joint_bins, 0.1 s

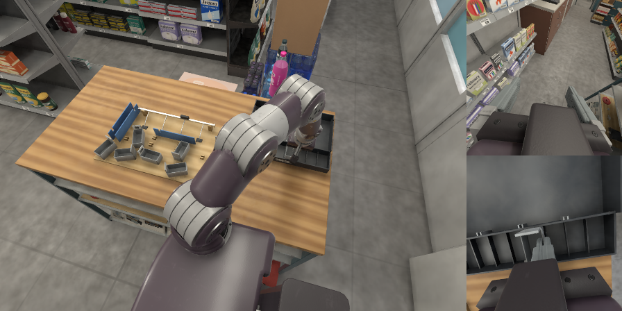R joints 119 56 23 74 28 15 -54, -162 -640 914, 0 -26 -96, -100 2 0, 2. L joints 64 -5 37 133 -61 -52 15, 335 411 1183, 85 18 -50, 21 -98 0, 94. Torso joints 848. Base. Head -75 58. Camera -44 -67 1709, 14 -51 -85, -97 -26 0

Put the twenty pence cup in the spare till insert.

128 130 128 126 129 128 127 0 128 128 128 128 128 128 128 255 128 128 128 128 128 128
